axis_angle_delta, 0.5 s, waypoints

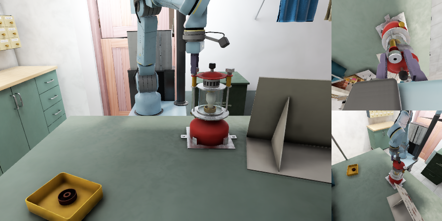R 496 224 259, 1 0 -100, -97 23 -1, 35. Base. Camera 1184 180 405, -92 -7 -39, -6 100 -3

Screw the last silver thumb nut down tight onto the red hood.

position: -0.5 1.7 0.0; rotation: -0.01 0.00 1.00 61.2
base: 0.0 0.0 0.0
